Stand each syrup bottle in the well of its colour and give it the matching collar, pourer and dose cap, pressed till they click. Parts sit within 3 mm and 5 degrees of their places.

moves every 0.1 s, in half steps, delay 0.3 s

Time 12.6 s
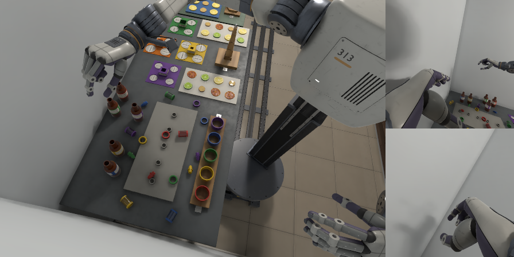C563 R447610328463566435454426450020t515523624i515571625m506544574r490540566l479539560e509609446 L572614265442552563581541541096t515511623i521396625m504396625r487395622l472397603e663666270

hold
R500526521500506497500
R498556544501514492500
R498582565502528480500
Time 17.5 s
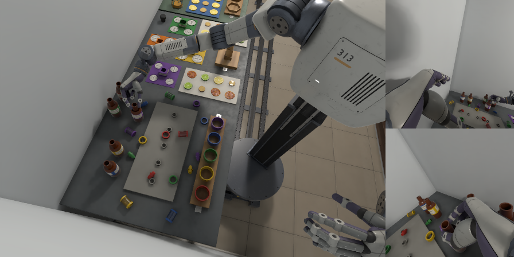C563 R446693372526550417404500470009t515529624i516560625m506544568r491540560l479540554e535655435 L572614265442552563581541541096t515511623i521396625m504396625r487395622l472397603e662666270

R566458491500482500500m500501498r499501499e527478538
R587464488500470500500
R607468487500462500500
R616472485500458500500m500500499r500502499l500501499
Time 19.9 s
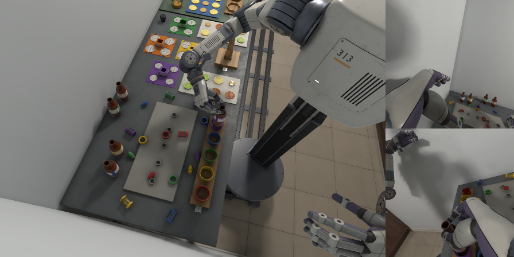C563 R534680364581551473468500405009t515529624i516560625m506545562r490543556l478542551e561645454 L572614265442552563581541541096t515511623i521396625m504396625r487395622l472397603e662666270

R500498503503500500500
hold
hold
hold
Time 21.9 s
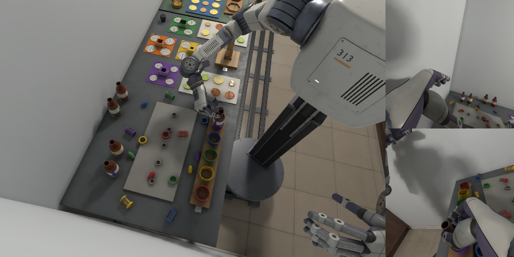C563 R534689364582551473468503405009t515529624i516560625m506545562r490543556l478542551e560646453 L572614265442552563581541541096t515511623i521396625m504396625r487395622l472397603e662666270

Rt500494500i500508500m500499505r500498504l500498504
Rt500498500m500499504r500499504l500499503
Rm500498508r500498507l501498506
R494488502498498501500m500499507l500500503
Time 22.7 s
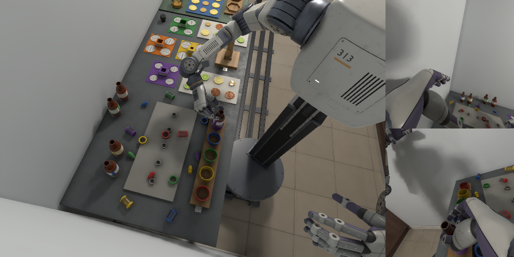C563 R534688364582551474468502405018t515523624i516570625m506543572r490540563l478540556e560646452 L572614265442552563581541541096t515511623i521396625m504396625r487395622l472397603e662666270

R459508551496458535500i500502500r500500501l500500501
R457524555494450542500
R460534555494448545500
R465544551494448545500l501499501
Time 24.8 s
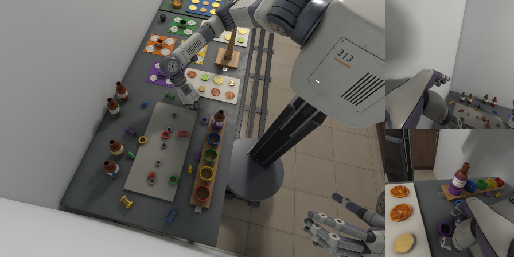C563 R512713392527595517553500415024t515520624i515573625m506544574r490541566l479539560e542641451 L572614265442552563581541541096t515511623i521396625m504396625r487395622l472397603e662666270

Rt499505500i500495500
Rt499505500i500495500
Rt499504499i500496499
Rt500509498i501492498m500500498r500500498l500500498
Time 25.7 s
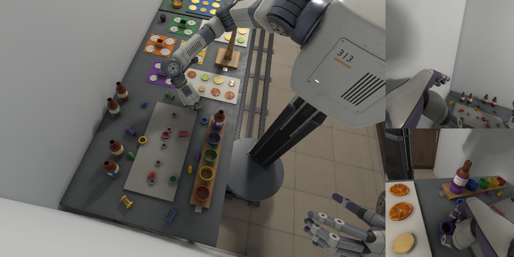C563 R513713392526595517553500415017t515523624i515566626m507544572r490540564l479539558e542642451 L572614265442552563581541541096t515511623i521396625m504396625r487395622l472397603e662666270

R551402433500504500500t501507499m500500497r500500497l500500498
R556408423499504498500t501509498i501492498m500500497r500501498l500500498
R560416420499504498500t501510498i501490497m500500497r500501498
R558436424499504498500t501511498i501489497m500500497r499501498l500501498
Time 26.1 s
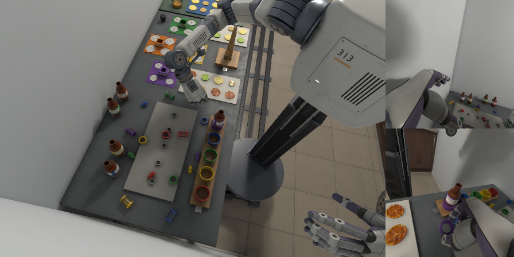C563 R519695384526595516552501414018t515523624i516567626m507544568r490540560l479540555e542637455 L572614265442552563581541541096t515511623i521396625m504396625r487395622l472397603e662666270

R551460433500504500500t501512498i501488497
R536486450t501514497i501487496m500501498r499501498
R521508472l500501499
R508516488t501511497i502489497r500501499
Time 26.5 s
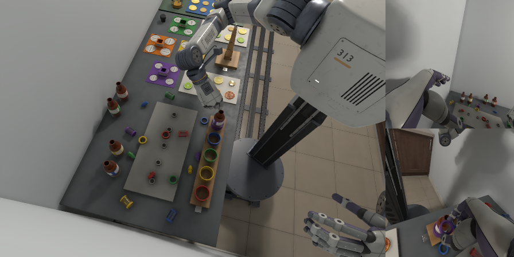C563 R531679368526595515550500413017t516523624i515567625m507544565r490541558l479540552e539637454 L572614265442552563581541541096t515511623i521396625m504396625r487395622l472397603e662666270

Rt501507499i501493499r500501499
Rt501506499i501494499m500500501r500501501
R500500500r500500501l500500501
Rm500499502r500500502
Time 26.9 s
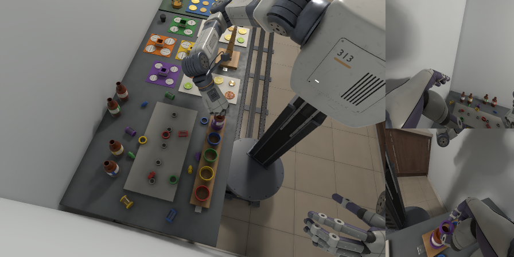C563 R535680363526595515549501413018t516523624i515566625m507545563r490542556l478541551e536639451 L572614265442552563581541541096t515511623i521396625m504396625r487395622l472397603e662666270

R500502500l501499502
R498508501506500500500
R498514501510500502500
R497516500508500503500
R500516500
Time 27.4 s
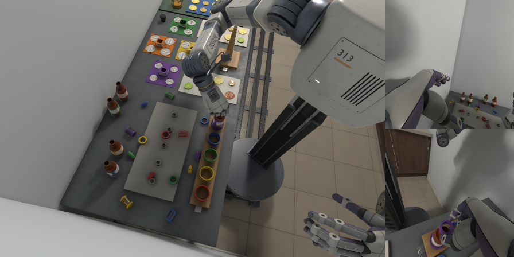C563 R535680363526595515549500413018t516523624i515567626m507544565r490542558l478541552e536639451 L572614265442552563581541541096t515511623i521396625m504396625r487395622l472397603e662666270

R500510500
hold
hold
hold
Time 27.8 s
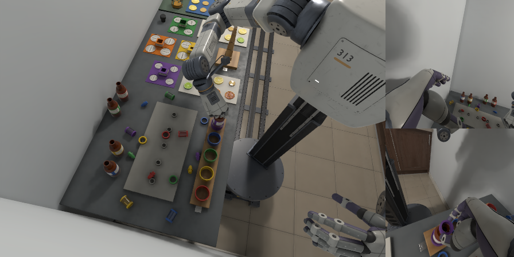C563 R535683363525595520549505413018t516523624i515567626m507544565r490543558l479541553e534639450 L572614265442552563581541541096t515511623i521396625m504396625r487395622l472397603e662666270

R500512500
R500524500
R500530500
R500528500t500505499i501495499m500500501
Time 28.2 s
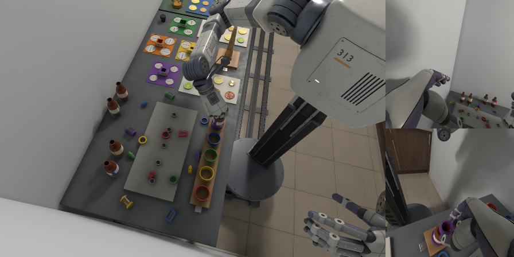C563 R535684363525595520549505413018t516523624i515567626m507544565r490543558l479541553e534639450 L572614265442552563581541541096t515511623i521396625m504396625r487395622l472397603e662666270

R500518500t500502500i500498500
R500510500t500499500i500501500m500500499
R500504500t500497500i500503500m500500499
Rt500495500i500505500
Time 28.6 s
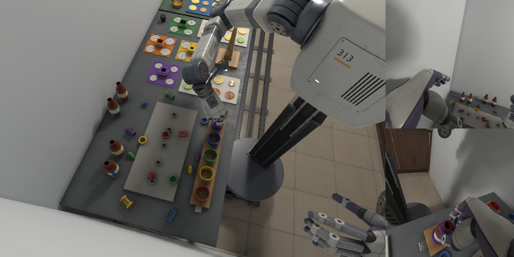C563 R535690363525595520549505413018t516523624i515567626m507544566r490543558l479541553e535640449 L572614265442552563581541541096t515511623i521396625m504396625r487395622l472397603e662666270

Rt500493500i500509500m500500504r500498503l500499502
Rt499497500i500507500m500500506r500498504l500498503
Ri500503500m500500506r500500504
Rm499500505r500501503l501499503
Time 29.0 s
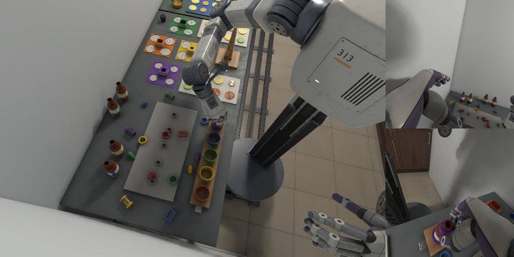C563 R535690363525595520549505413024t516519625i515571626m507544565r490542559l479540553e536641449 L572614265442552563581541541096t515511623i521396625m504396625r487395622l472397603e662666270

R497484497t500501500r500500502
R493458492497498500500m500500502r500500502
R486440483489492502500t500512500i500494500m500500502r500499502l500501502
R477440473474482504500m500500501r500499502
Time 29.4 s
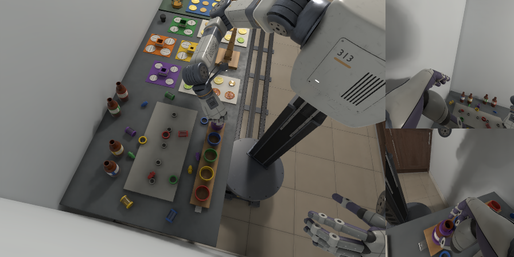C563 R535690363525595520549505413029t515517625i515576626m506544572r490542563l479538557e536641449 L572614265442552563581541541096t515511623i521396625m504396625r487395622l472397603e662666270

R466454461463474506500t500505500i500493500
R457474453454470508500t500503500i500493500
R453498448451468508500t500503499i500494499
R449520446447464509500t500502500
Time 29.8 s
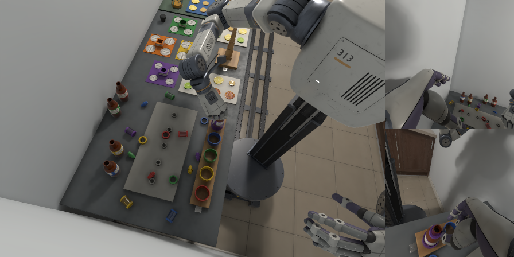C563 R531679359522597510556496417016t515527625i515571626m506543574r490540566l479539559e532639448 L572614265442552563581541541096t515511623i521396625m504396625r487395622l472397603e662666270

R450540448444462508500i500499500
R454554452443462510500
R458564457443462510500
R463570463443462510500
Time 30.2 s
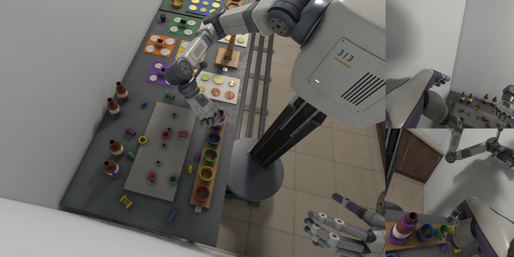C563 R522680347518596480574474439011t515528624i515565625m506543574r490540566l479539560e529645441 L572614265442552563581541541096t515511623i521396625m504396625r487395622l472397603e662666270

R467576468445464510500
R470578471449466512500
R478570474461474510500
R490560479478486505500
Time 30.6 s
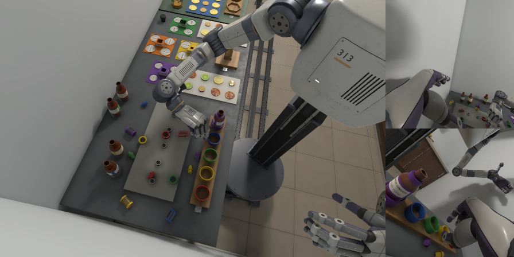C563 R514692337523583449588460475012t515528625i515566626m506543574r490540566l479539560e529656429 L572614265442552563581541541096t515511623i521396625m504396625r487395622l472397603e662666270

R498542486491494502500
R500520494
hold
hold
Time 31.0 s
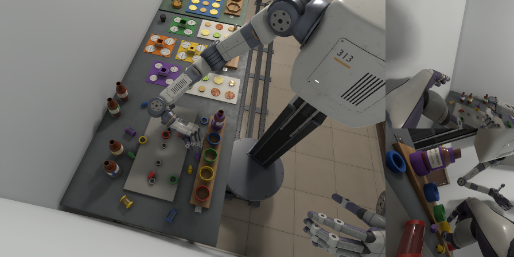C563 R510706332529570435592460498012t515528625i515566626m506543574r490540566l479539560e528662416 L572614264442552563581541541096t515511623i521396625m504396625r487395622l472397603e662666270

hold
R506516498
R515530495501500502500t500506500i500494500
R518534493
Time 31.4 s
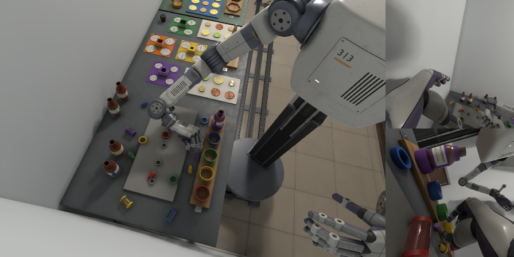C563 R510707331529570435592461499012t515528625i515566626m506543574r490540566l479539560e528663414 L572614265442552563581541541096t515511623i521396625m504396625r487395622l472397603e662666270

R510526494t500506500i501493500
R505514496t500505500i501493500
Rt500501499i500498499
Rt501508497i502489496m500500499r500500499l500500499
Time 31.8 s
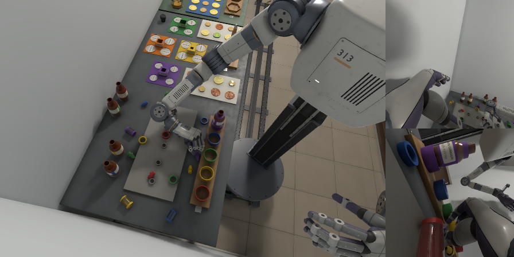C563 R513712330529571435592461498004t515533625i515561626m506543574r490540566l479539560e529664413 L572614265442552563581541541096t515511623i521396625m504396625r487395622l472397603e662666270

R502504499t502517494i503481492m500500497r500500497l500500497
Rt503522491i505475489l501500497
Rm500500497r500500497
R500504500m500500497r500500497l501501498
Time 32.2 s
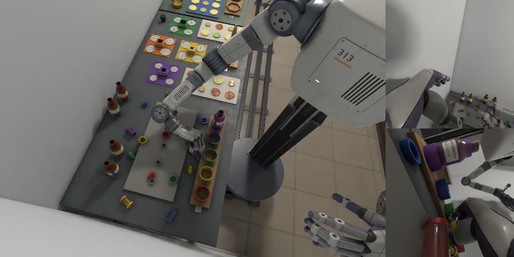C563 R513713330529570435592461498002t515535624i516560626m506544574r490540565l479539559e530664412 L572614265442552563581541541096t515511623i521396625m504396625r487395622l472397603e662666270

R497490500t502520493m500500497l501500498
R494468500500502500500t502519493m500500497r500500497l500500498
R480452496500506500500t502517494i504480492m500500497r500500497l500500498
R461454494500510500500t501511497i502488496m500500497l500500498
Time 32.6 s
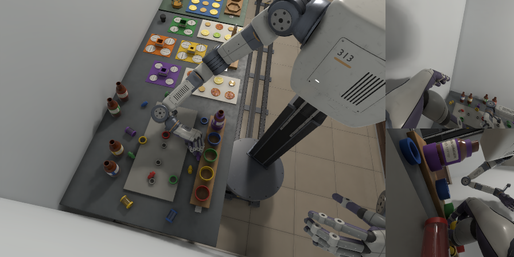C563 R513713330529570435592461498000t515537623i516559626m506544570r490540562l479540556e530664412 L572614265442552563581541541096t515511623i521396625m504396625r487395622l472397603e662666270

R431460488500518500500t501509497i501490496m500500497r500501497l500501498
R403464483500528500500i500490496m500500497l500501498
R384470478500534500500t502510497
R374480476498538501500m500501498r499501499l500501499
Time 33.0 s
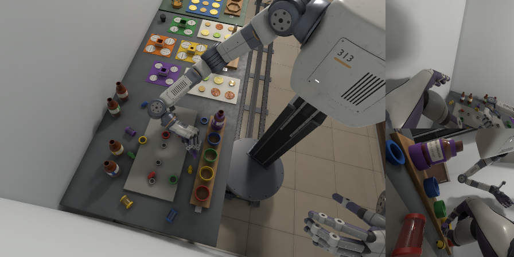C563 R508705329525571434592461493001t514535624i517558626m506544566r490540559l479540553e528663414 L572614265442552563581541541096t515511623i521396625m504396625r487395622l472397603e662666270

R377496476498538501500t502512496i501489496
R377508476500538500500t503514496i502487496r500502499
R390520479500534500500t503516495i502485495
R411528482501526502500t503518493i503482493
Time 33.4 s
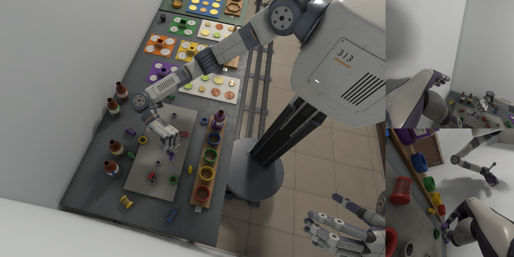C563 R483699324509570429588461472002t515535624i516558625m506545563r490541557l478541551e521660408 L572614265442552563581541541096t515511623i521396625m504396625r487395622l472397603e662666270

R439536487501516502500t503519492i503480491
R468542493501508502500t503521491i504478490
R487538498t503521492
R496528501t502515495i502485494
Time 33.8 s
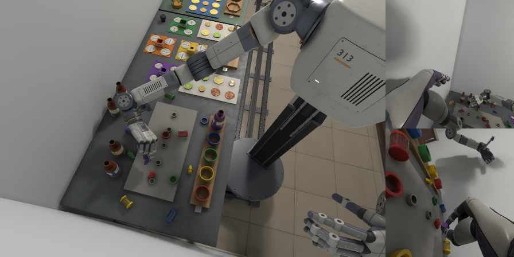C563 R462704320494570429580461454000t515536624i516558626m506545563r490543556l478541551e513657397 L572614265442552563581541541096t515511623i521396625m504396625r487395622l472397603e662666270

R500516500t501507498i500492498
R500510500t500501500i499500500
Rt500498500i500502500
R500502500t500496500i499503499
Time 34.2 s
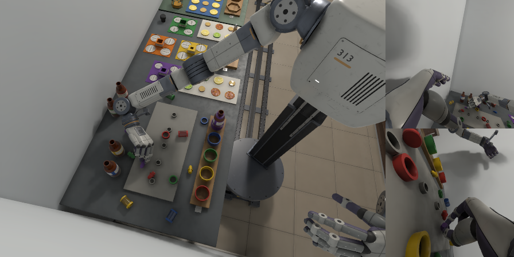C563 R459710319492570429579461453001t515535624i516557625m506545563r490543556l478541551e510655390 L572614265442552563581541541096t515511623i521396625m504396625r487395622l472397603e662666270

Rt500494500i499506499m500500502r500499502l500499501
Rt500494500i499506499m500501504r500497503l501497503
Rt500497500m500499504r500498506l500498505
Ri500501500m500498507r500499504l500499503
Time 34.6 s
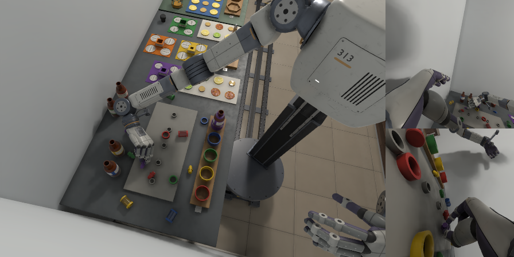C563 R459711319492571430579461453006t515532624i515561625m506545563r490543556l478541551e510655389 L572614265442552563581541541096t515511623i521396625m504396625r487395622l472397603e662666270

R500500500i500500501m500499506r500500503l500500502
R498498501m500501504r500500502l501500502
R494484500510498502500m500500502
R490468501521492506500m500500502r500500502
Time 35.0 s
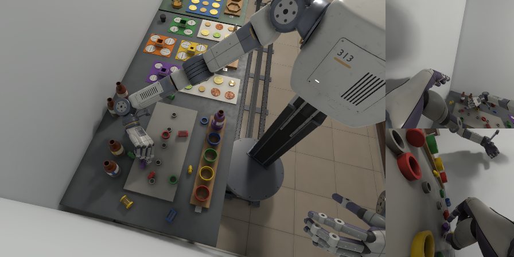C563 R459711319492571430579461453012t515528624i515566625m506543569r490540561l478539555e510655389 L572614265442552563581541541096t515511623i521396625m504396625r487395622l472397603e662666270

R492466494538484510500r500500502l500500502
R496474483550480512500t500497501i500502500m500500502
R501486473556478513500r500500502
R503494473553480513500t500498500l500500501
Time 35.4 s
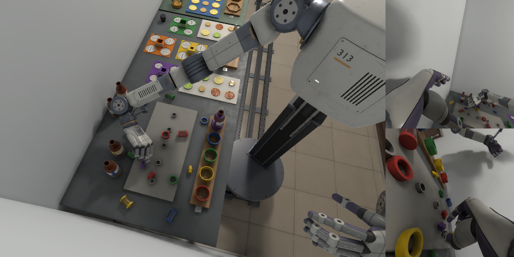C563 R458707320493577436582468452012t515528624i515566626m507544573r491540564l479539557e509654391 L572614265442552563581541541096t515511623i521396625m504396625r487395622l472397603e662666270

R503496476542484512500
R503498482531488508500
R502498490
R502500496506498500500
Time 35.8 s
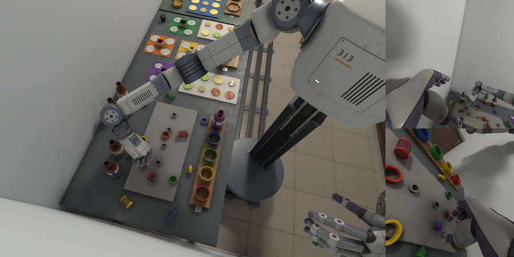C563 R458705316491594467590494457015t515526625i515568626m507544574r491540566l479539559e503647385 L572614264442552563581541541096t515511623i521396625m504396625r487395622l472397603e662666270

hold
hold
hold
R500518500500504500500
